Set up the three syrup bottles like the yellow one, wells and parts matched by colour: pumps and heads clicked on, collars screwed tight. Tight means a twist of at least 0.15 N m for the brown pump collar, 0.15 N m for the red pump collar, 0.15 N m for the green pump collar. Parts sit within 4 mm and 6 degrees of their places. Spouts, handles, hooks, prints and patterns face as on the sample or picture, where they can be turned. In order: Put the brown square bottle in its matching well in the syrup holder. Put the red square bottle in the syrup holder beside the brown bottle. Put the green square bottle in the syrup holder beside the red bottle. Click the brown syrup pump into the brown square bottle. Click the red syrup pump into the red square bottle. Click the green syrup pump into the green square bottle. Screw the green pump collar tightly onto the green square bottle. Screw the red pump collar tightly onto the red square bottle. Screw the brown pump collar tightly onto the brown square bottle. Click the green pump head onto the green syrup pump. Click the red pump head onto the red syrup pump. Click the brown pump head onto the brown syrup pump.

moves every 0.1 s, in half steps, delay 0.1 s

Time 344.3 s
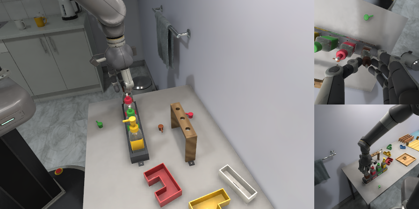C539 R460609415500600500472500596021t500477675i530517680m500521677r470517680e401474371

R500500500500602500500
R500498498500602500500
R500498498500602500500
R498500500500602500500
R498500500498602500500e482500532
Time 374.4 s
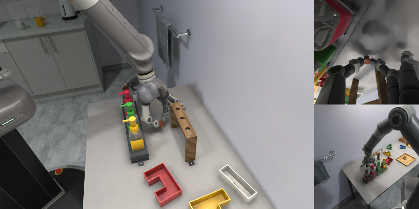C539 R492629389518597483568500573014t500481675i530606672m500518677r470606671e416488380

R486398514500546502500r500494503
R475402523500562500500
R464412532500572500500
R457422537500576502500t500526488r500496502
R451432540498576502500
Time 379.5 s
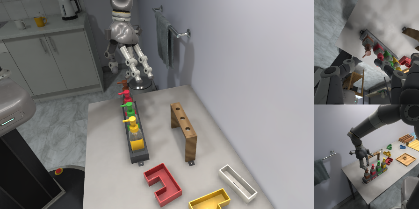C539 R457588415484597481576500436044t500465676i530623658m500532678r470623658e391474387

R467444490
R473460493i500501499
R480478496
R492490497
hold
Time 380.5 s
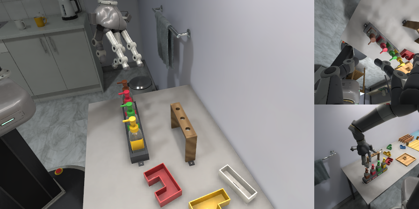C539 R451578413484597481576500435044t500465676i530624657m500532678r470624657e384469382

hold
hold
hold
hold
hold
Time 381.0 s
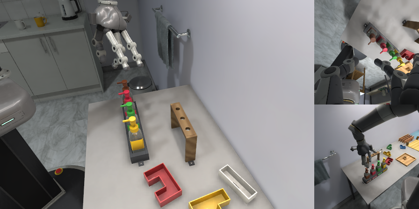C539 R451578413484597481576500435044t500465676i530624657m500532678r470624657e384469382

done
